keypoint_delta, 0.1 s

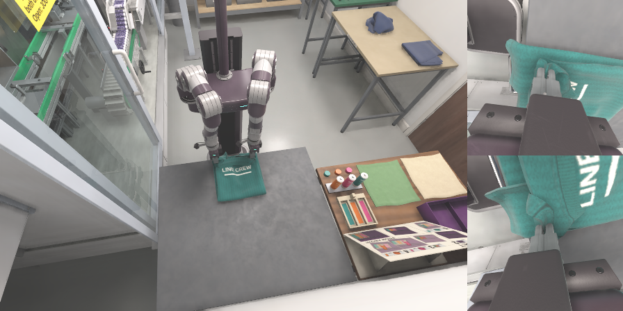R -117 1128 657, 6 99 -13, 16 -13 -98, 4. L 94 1129 690, -3 99 -14, 17 -13 -98, 4. Base. Camera 1302, -1 85 52, 100 1 0

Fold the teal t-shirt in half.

R500500508494504535505495464 L499500507506495464494504535 B500500500
